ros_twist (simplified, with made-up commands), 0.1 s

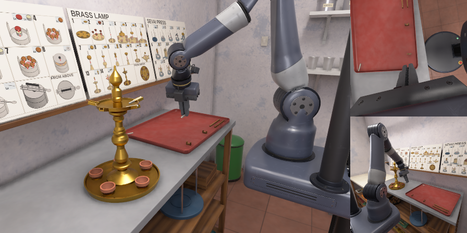R 418 73 161, 7 -35 -94, -98 -17 -1, 5. Base. Camera 1 829 427, 49 -81 -31, -85 -52 0

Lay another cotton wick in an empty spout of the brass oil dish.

twist: {linear: {x: -0.048, y: 0.245, z: 0.128}, angular: {x: 0.09, y: 0.00, z: 0.08}}
gripper: {position: 0.000}
cmd_vel: {linear: {x: 0.000, y: 0.000}, angular: {z: 0.00}}
